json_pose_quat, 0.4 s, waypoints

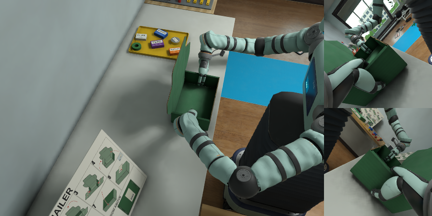R 505 -128 833, 1 14 -99, 2 99 14, 5, tips 13 31 104, 17 48 104, 4 49 104. L 506 117 833, 1 -14 -99, -1 99 -14, 4, tips 12 -30 104, 16 -46 105, 3 -47 105. Base. Camera 461 780 1812, 15 -58 -80, -96 -27 1
{"right": {"position": [0.505, -0.128, 0.833], "rotation": [0.003, 0.010, 0.998, 0.068], "gripper": 0.005, "thumb": [0.013, 0.031, 0.104], "index": [0.017, 0.048, 0.104], "middle": [0.004, 0.049, 0.104]}, "left": {"position": [0.506, 0.117, 0.833], "rotation": [0.005, -0.006, 0.997, -0.071], "gripper": 0.004, "thumb": [0.012, -0.030, 0.104], "index": [0.016, -0.046, 0.105], "middle": [0.003, -0.047, 0.105]}, "base": [0.000, 0.000, 0.000]}

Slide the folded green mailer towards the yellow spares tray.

{"right": {"position": [0.512, -0.130, 0.828], "rotation": [-0.001, 0.010, 0.998, 0.069], "gripper": 0.000, "thumb": [0.014, 0.047, 0.098], "index": [0.017, 0.037, 0.100], "middle": [0.004, 0.046, 0.103]}, "left": {"position": [0.513, 0.115, 0.828], "rotation": [0.001, -0.007, 0.997, -0.071], "gripper": 0.000, "thumb": [0.015, -0.048, 0.097], "index": [0.016, -0.036, 0.101], "middle": [0.004, -0.040, 0.102]}, "base": [0.086, -0.023, -0.001]}
